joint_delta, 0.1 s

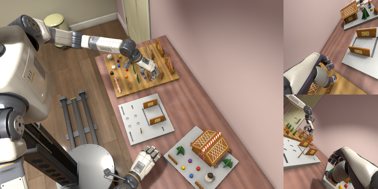R joints -3 51 -26 95 -27 25 67, 490 -228 111, 46 49 -74, 52 53 67, 30, tips 15 24 124, 21 69 126, 4 69 125, -12 70 122, -27 72 109. L joints 24 38 -35 96 40 -58 8, 567 217 108, 0 -1 -100, -91 41 0, 22, tips 15 -28 124, 23 -65 125, 6 -65 125, -10 -40 66, -22 -39 59. Torso joints 890. Base. Camera 463 -589 1070, 4 59 -81, 98 -16 -7

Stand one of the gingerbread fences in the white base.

R500500500500500500500501t500499500i500499500r500501500l500500500 L479493524511422479596501t500501500i499499500m500500500r500500500l500500500 B500500500
